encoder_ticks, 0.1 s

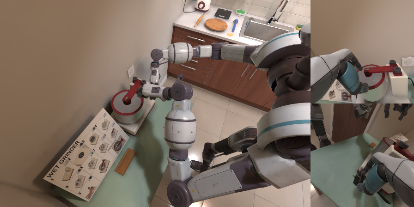R joints 50 48 -48 85 95 -79 -71, 616 -272 105, -8 -1 -100, -8 100 -1, 17, tips 21 34 153, 22 89 155, 9 55 78. L joints 40 22 -47 131 -7 -96 70, 595 -8 326, 38 -21 -90, -91 -27 -32, 32, tips 21 -22 153, 22 -94 155, 9 -54 93. Torso joints 552. Base. Camera 384 512 1030, 16 -56 -81, -94 -34 4
2620,2590,1498,3013,3129,1152,1235,17,21,34,153,22,89,155,9,55,78,2508,2297,1518,3542,1972,952,2839,32,21,-22,153,22,-94,155,9,-54,93,552,0,0,2048

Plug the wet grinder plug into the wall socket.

2617,2593,1503,3009,3143,1156,1327,2,23,52,148,25,71,151,9,55,79,2532,2286,1466,3524,1981,985,2788,32,21,-22,153,22,-94,154,9,-54,93,552,0,0,2048
